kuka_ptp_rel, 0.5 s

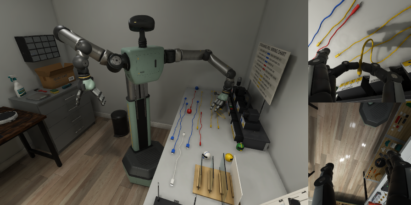R joints 32 130 -26 136 -72 31 56, 269 -468 367, 0 0 -100, 42 91 0, 126, tips 0 -75 145, 23 74 147, 0 74 147, -23 74 147. L joints 92 75 -116 81 -64 20 7, 452 514 104, -1 -28 -96, 0 96 -28, 3, tips 0 12 127, 23 -78 145, 0 -8 130, -23 -84 143. Torso joints 814. Base. Camera 1130 -530 764, -77 44 -46, 51 86 -2

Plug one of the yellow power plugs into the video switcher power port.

R: PTP_REL {A1 -0.21, A2 -0.09, A3 0.17, A4 -0.09, A5 -0.02, A6 -0.02, A7 0.06}
L: PTP_REL {A1 -4.60, A2 12.72, A3 2.20, A4 1.27, A5 8.61, A6 3.28, A7 14.80}
L: GRIP(0.0)
